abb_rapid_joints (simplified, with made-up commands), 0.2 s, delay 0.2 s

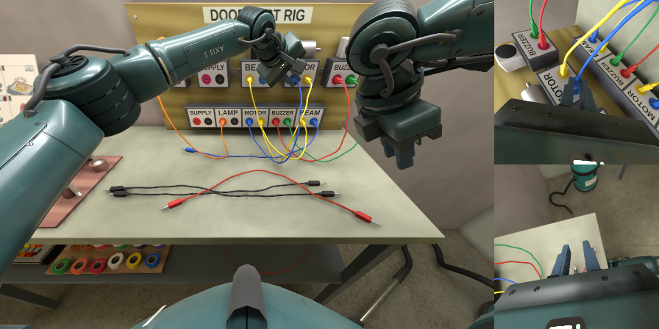R joints 145 38 -124 118 -68 109 -28, 355 -273 153, 0 -58 -82, -100 1 -1, 24. L joints 106 0 -85 52 -89 49 -108, 654 -139 210, 57 -59 -57, 0 69 -72, 11. Torso joints 257. Base. Head 0 40. Camera 113 0 335, 77 0 -64, 0 -100 0
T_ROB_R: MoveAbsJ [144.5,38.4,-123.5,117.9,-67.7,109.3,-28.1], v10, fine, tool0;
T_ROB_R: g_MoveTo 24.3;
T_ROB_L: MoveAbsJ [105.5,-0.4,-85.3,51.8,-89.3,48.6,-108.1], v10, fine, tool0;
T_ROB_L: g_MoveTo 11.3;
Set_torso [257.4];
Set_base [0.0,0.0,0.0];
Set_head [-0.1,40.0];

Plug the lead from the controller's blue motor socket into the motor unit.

T_ROB_R: MoveAbsJ [144.5,38.4,-123.6,117.8,-67.8,109.3,-28.2], v10, fine, tool0;
T_ROB_L: MoveAbsJ [105.1,-1.1,-85.0,50.0,-89.1,48.3,-109.5], v40, fine, tool0;
T_ROB_L: g_MoveTo 0.3;
Set_base [0.1,0.0,0.0];
Set_head [-0.2,39.9];
